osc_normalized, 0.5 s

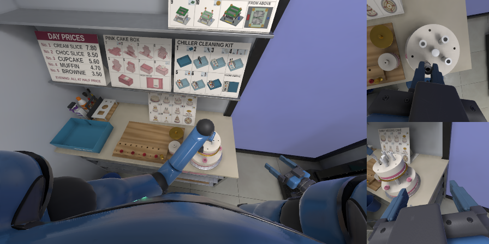R 331 -464 291, 81 42 -41, 46 -89 0, 94. L 457 -101 294, 31 -14 -94, -42 -91 0, 17. Base. Camera 102 4 940, 58 4 -82, 7 -100 0

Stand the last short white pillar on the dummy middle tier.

[0.000, 0.000, 0.000, 0.000, 0.000, 0.000, -1.00, -0.004, -0.004, -0.048, 0.000, 0.000, 0.000, 0.99, 0.000, 0.000, 0.000]
